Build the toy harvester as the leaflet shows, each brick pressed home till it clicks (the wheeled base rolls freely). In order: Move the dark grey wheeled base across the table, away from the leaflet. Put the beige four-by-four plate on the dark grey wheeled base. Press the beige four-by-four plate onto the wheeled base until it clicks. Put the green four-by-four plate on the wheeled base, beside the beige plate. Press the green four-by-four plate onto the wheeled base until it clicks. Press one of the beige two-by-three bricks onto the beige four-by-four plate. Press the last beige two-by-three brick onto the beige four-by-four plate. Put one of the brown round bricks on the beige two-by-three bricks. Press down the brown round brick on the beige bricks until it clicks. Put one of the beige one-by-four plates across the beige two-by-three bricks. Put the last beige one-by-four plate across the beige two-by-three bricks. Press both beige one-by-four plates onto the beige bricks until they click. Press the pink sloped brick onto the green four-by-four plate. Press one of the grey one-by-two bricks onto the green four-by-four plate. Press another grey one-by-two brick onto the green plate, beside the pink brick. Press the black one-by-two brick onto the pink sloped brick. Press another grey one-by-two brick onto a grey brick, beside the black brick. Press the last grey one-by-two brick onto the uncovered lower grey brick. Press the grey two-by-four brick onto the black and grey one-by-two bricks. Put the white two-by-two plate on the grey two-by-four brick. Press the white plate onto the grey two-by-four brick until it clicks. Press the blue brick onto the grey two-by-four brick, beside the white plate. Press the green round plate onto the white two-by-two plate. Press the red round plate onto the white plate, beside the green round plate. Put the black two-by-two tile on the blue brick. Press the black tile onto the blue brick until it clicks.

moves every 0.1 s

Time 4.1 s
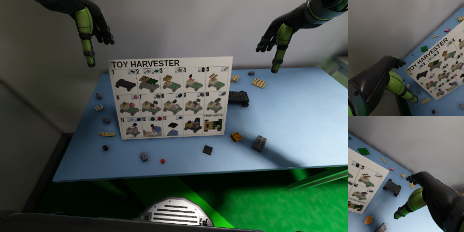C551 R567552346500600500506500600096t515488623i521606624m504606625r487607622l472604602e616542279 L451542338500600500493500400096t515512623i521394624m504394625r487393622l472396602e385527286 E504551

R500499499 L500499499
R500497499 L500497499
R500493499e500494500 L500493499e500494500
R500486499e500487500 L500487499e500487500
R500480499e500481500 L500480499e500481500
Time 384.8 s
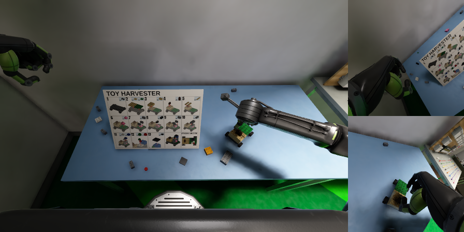C554 R576635338501600502577499564017t517524607i517569607m506543574r490540566l478539560e617576274 L408561326501600500483501402012t517472606i517434607m506456574r490460566l479461559e366553249 E500554

B547501501
B552500501
B555500501
B556501501
B555501501
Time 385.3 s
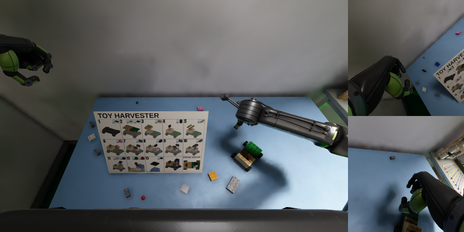C554 R575635337500600501577499564017t517524607i517569607m506543574r490540566l478539560e617575272 L408561325500600500483500402012t517472606i517434607m506456574r490460566l479461559e365553246 E500554

B551500501
B545500500
B538500500
B528501501
B518500501
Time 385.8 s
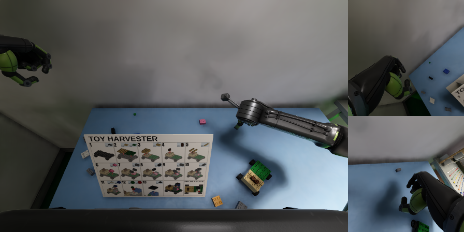C554 R575635335500600501577499564017t517524607i517569607m506543574r490540566l478539560e617575272 L408561324500600500483500402012t517472606i517434607m506456574r490460566l479461559e365552246 E500554

B508500500
hold
hold
hold
hold
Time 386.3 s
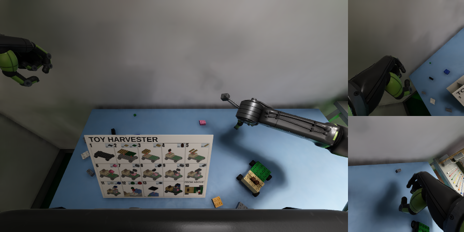C554 R576635337500600501577499564017t517524607i517569607m506543574r490540566l478539560e617575275 L408561325501600500483500402012t517472606i517434607m506456574r490460566l479461559e365553250 E500554

hold
hold
hold
hold
hold
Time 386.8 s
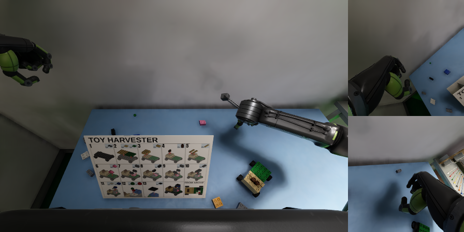C554 R576635337501600501577499564017t517524607i517569607m506543574r490540566l478539560e617575275 L408561325501600500483500402012t517472606i517434607m506456574r490460566l479461559e365553249 E500554

hold
Rt500499503i499503505
Rt501490512i498513514
Rt501477517i498527517
Rt500468513i499530510
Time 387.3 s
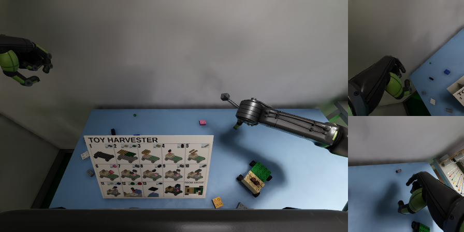C554 R576635337501600501577499564042t518509622i515590624m506543574r490540566l478539560e617575275 L408561325501600500483500402012t517472606i517434607m506456574r490460566l479461559e366553249 E500554

Rt498473505i500519503
Rt497485500i500510499
Rt498494499
hold
R500499500500499500500t499505501i500495501
R495501502500494500500t499512501i500488501
